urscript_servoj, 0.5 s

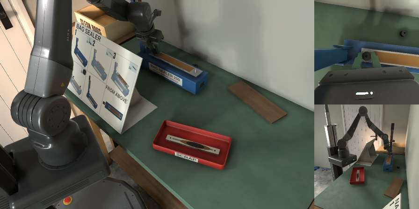R joints -37 44 87 -5 28 11, 571 287 100, 30 17 -94, 49 -87 0, 26. Torso joints 482. Base. Camera 144 -604 736, 29 64 -71, 87 -48 -7
servoj([-0.6386, 0.7757, 1.5264, -0.0935, 0.4937, 0.2007])
rq_move(194)
set_torso([0.482])
set_base([0.000, 0.000, 0.0000])

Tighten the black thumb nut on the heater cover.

servoj([-0.6402, 0.7758, 1.5280, -0.1057, 0.4943, 0.2267])
rq_move(162)
